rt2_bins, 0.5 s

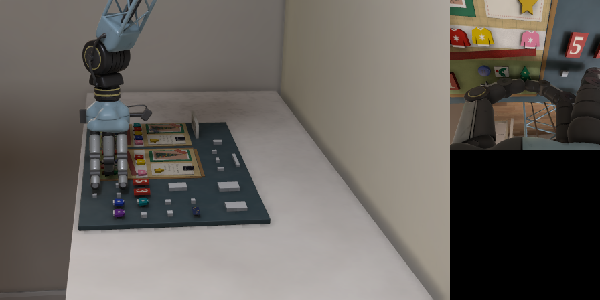R 443 136 871, -1 -7 -100, -12 -99 7, 0, tips 0 -11 156, 30 119 162, 0 8 159, -30 121 160. Camera 249 -1532 1542, 26 90 -34, 96 -27 3

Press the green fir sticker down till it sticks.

0 128 127 140 128 128 128 239 128 121 129 128 128 128 128 136 128 128 130 127
